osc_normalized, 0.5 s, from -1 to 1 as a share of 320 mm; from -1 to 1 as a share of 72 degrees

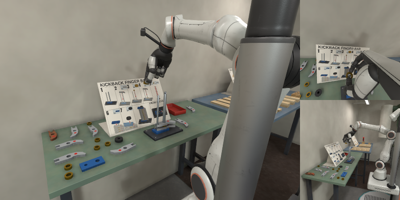R 525 -49 283, 10 30 -95, 88 -48 -6, 10, tips 24 44 155, 26 86 156, 9 64 89, -15 61 80, -31 59 72. Base. Camera -156 380 451, 79 -53 -30, -55 -84 2

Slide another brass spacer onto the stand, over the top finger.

[-0.093, -0.309, -0.034, 0.001, -0.006, 0.112, 1.00, 0.000, 0.000, 0.000, 0.000, 0.000, 0.000, 0.000, 0.000, 0.000, 0.000, 0.000, 0.000, 0.000, 0.000, 0.000, 0.000, 0.000, 0.000]
